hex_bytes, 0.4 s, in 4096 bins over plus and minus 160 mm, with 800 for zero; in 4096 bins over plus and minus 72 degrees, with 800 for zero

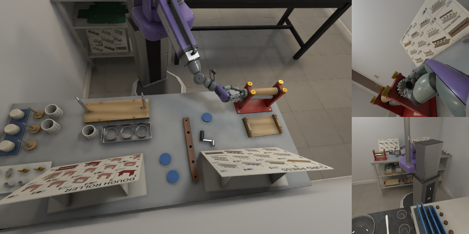R 396 716 499, 99 0 11, 11 9 -99, 13, tips 14 32 122, 24 59 122, 6 60 122, -8 29 64, -17 31 57. Base. Camera 1705, 6 90 43, 100 -7 0

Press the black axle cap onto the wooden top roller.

7FE7F4853800800800FFF8218327DB7FC7EF7F17FB7E67EB800800800800800800800800800
